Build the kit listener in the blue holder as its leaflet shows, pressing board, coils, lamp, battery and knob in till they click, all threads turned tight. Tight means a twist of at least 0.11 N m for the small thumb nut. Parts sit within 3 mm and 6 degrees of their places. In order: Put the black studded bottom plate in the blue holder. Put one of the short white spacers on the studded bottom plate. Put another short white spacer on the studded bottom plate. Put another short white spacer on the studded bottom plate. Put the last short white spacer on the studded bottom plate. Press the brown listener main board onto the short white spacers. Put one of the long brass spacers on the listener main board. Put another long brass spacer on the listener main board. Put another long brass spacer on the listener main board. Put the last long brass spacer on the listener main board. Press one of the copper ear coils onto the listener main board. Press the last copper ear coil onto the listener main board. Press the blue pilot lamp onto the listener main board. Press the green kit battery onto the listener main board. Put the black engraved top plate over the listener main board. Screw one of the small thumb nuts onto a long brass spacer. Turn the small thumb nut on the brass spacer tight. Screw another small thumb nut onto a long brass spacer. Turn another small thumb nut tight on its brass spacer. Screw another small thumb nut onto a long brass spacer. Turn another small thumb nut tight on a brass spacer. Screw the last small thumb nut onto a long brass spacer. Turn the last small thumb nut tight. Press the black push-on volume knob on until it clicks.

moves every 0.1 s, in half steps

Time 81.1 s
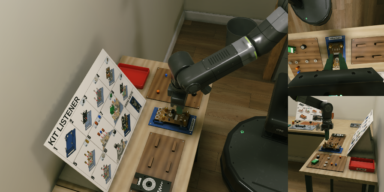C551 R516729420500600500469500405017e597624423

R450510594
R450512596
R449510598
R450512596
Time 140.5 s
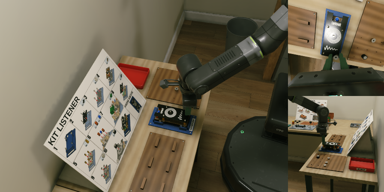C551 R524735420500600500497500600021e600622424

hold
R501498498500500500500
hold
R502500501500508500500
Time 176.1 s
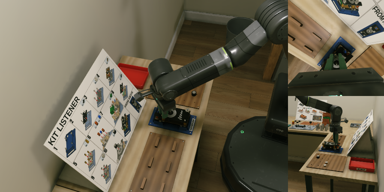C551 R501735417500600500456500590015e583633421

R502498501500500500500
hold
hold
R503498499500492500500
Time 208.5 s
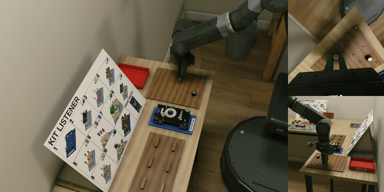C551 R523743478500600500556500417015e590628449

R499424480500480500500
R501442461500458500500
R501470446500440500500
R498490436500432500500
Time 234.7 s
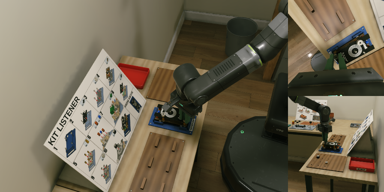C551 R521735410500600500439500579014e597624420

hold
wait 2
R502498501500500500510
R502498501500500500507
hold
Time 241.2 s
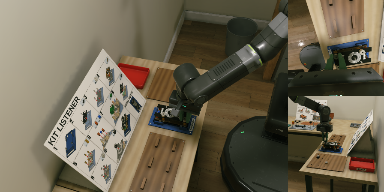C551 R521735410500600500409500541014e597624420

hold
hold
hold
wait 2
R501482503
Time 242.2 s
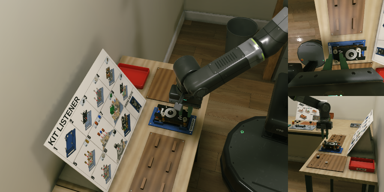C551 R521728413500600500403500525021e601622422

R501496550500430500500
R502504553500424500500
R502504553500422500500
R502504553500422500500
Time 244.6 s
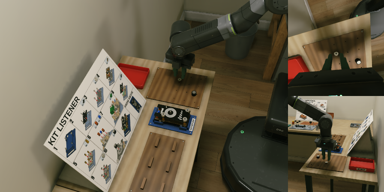C551 R520741471500600500588500453024e591627445

hold
hold
hold
R503514499
R503528499
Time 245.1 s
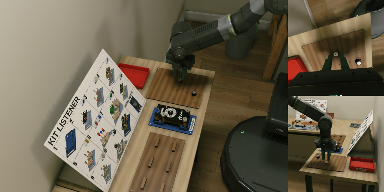C551 R521743471500600500588500453024e590627445

R500532500
R500526500
R503514499
hold
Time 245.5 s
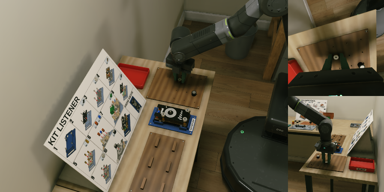C551 R521747471500600500588500453024e587629446

hold
R501500498500500500476
hold
hold
R502498501
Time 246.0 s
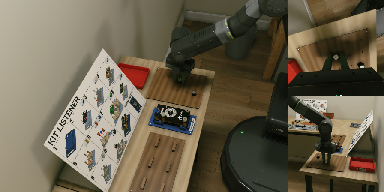C551 R520747471500600500588500453017e587629446

hold
hold
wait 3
R501482498
R501462498
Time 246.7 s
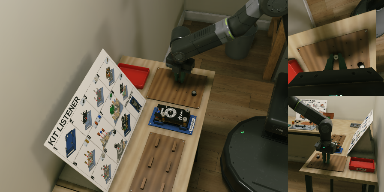C551 R520746471500600500588500453014e588629446

R500438494500494500500
R496426488500484500500
R492440473500464500500
R485466457500444500500
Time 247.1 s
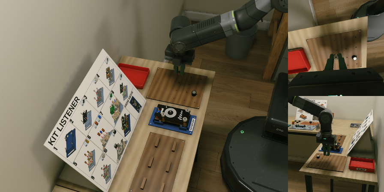C551 R520734469500600500592500461014e594625443

R483486447500434500500
R482494445500430500500
R482498445500428500500
R482500445499428502500
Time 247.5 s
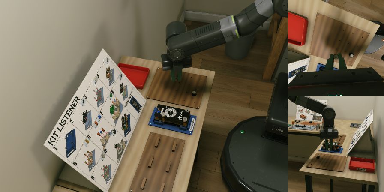C551 R516731458500600500599500511014e593625438

R483500447499430502500
R483498447500430500500
R482498445500428500500
R482500445500428500500
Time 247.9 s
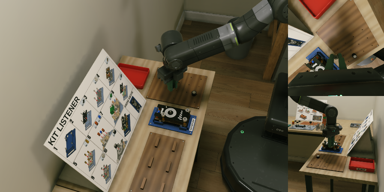C551 R511731444500600500575500566014e591627433

R482498445500430500500
R483498447497430501500
R482498449497432501500
R485500453500436500500
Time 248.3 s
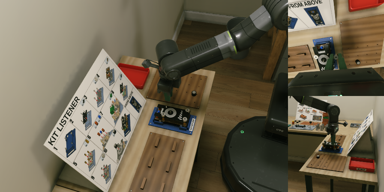C551 R507731434500600500537500593014e588629429

R489498463500450500500
R495498476500468500500
R496498488499484502500
hold
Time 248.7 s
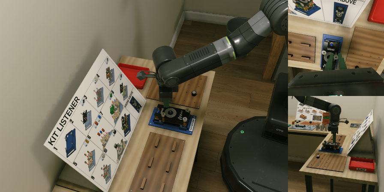C551 R504731427500600500504500600014e587630426

hold
hold
hold
R504508502
R504516502
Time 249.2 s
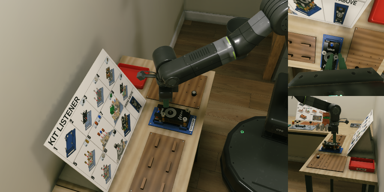C551 R504731427500600500504500600014e587630426

R502518501
R502514501500508500500
R503506499500550500500
R503500499500594500500
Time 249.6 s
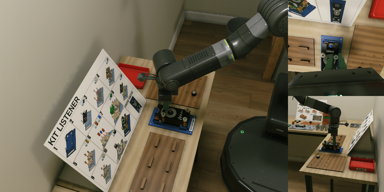C551 R504735427500600500520500598014e586631426

R502498501500614500500
R502498501500618500500
R502498501500620500500
R502498501500620500500
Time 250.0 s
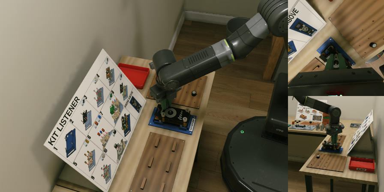C551 R504735427500600500582500557014e586631426

R502498501500618500500
R502498501500618500500
R502498501500618500500
R502498501500618500500
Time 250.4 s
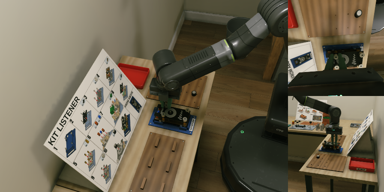C551 R504735427500600500596500471014e585631426

R502498501500620500500
R502498501500620500500
R502498501500618500500
R502498501500618500500
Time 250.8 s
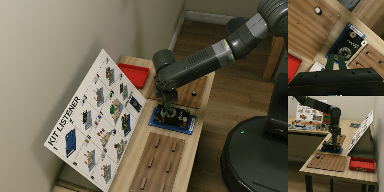C551 R504735427500600500526500404014e585631426

R502498501500620500500
R502498501500620500500
R502498501500618500500
R502498501500618500500
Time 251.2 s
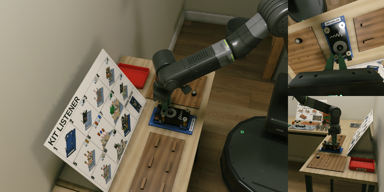C551 R504735427500600500441500419014e585631426

R502498501500618500500
R502498501500620500500
R502498501500620500500
R502498501500618500500
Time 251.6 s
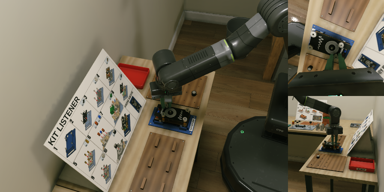C551 R504735427500600500401500485014e585631426

R502498501500618500500
R502498501500618500500
R502498501502620501500
R502498501502612501500
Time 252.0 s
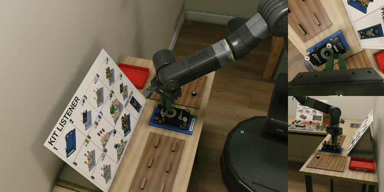C551 R504735427500600500435500576014e585631426

R502498501500568500500
R502498501500524500500
hold
hold
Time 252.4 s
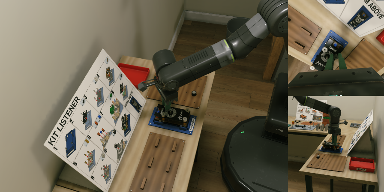C551 R504735427500600500461500592014e585631426

R502498501500500500510
R502498501500500500507
hold
hold
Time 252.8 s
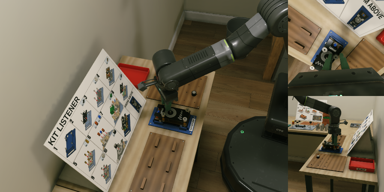C551 R504735427500600500461500592024e585631426

R503500499500492500500
R503500499500450500500
R503498499500406500500
R502498501500386500500
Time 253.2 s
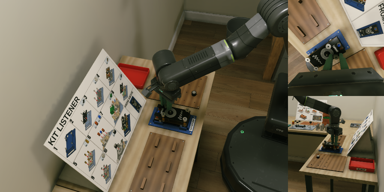C551 R504735427500600500423500564021e585631425

R502498501499382502500
R502498501500380500500
R502498501500380500500
R503500499500382500500
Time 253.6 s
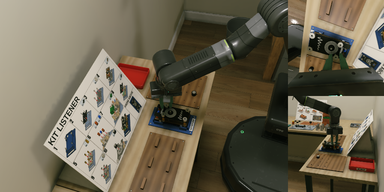C551 R504735427500600500402500479021e585631426

R502498501500382500500
R502498501500380500500
R502498501500380500500
R503498499500382500500
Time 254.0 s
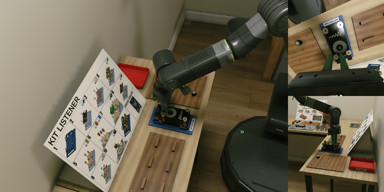C551 R504735427500600500455500411021e585631426

R503498499500382500500
R502498501500382500500
R502498501500382500500
R502498501500382500500
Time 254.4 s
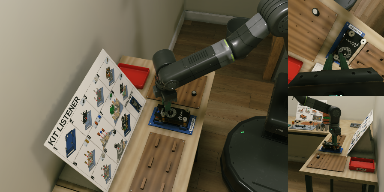C551 R504735427500600500542500409021e585631426

R502500501500380500500
R502500501500380500500
R503498499500382500500
R503498499500382500500
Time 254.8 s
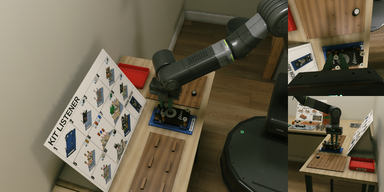C551 R504735427501600500597499476021e585631426

R502498501499382502500
R502498501499382502500
R502498501502380501500
R503498499502380501500
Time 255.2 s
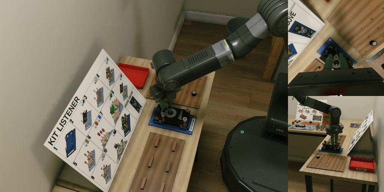C551 R504735427500600500579500561021e585631425

R503498499500382500500
R502498501500382500500
R502500501500390500479
R502500501500430500500
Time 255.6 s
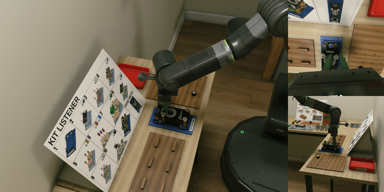C551 R504735427500600500509500600021e585631425

R502498501
hold
R502498501498508499500
R502498501500550500500
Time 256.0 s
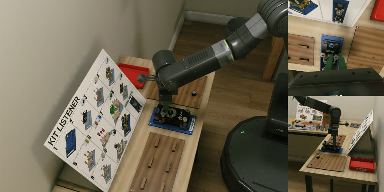C551 R504735427500600500511500599015e585631426

R502498501499594502500
R502498501499614502500
R502498501500618500500
R502498501500620500500
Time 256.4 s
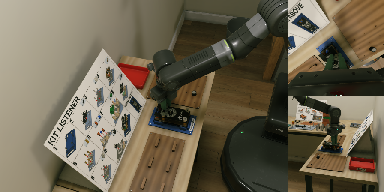C551 R504735427500600500582500557015e585631426

R502498501500620500500
R502498501500618500500
R502498501500618500500
R502498501500620500500
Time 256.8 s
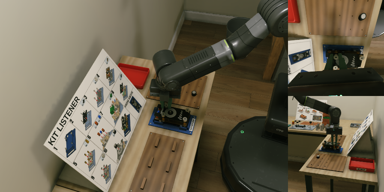C551 R504735427500600500596500471015e585631426

R502498501500620500500
R502498501500618500500
R502498501500618500500
R502498501500620500500
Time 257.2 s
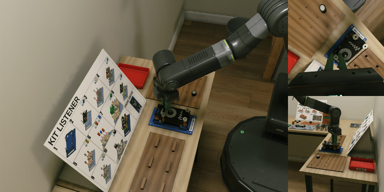C551 R504735427500600500537500407015e585631426

R502498501500620500500
R502498501500618500500
R502498501500618500500
R502498501500618500500
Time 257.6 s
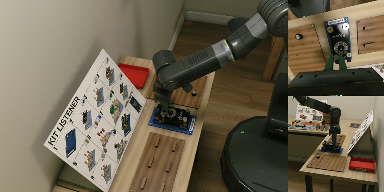C551 R504735427500600500450500413015e585631426

R502498501500618500500
R502498501500620500500
R502498501500620500500
R502498501500618500500
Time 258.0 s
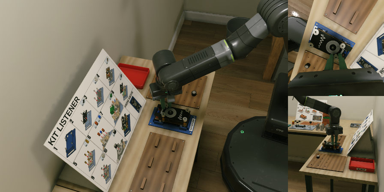C551 R504735427500600500403500474015e585631426

R502498501500618500500
R502498501500620500500
R502498501500620500500
R502498501500618500500
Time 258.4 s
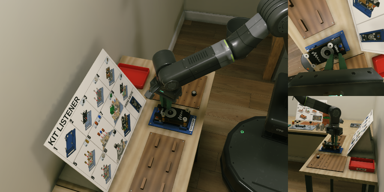C551 R504735427500600500427500568015e585631426

R502498501500610500500
R502498501500570500500
hold
hold
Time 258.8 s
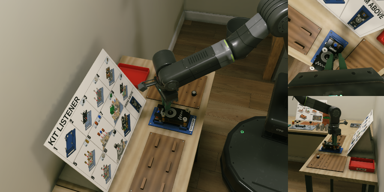C551 R504735427500600500461500592015e585631426

R502498501500500500500
hold
R502498501500500500510
R502498501500500500507
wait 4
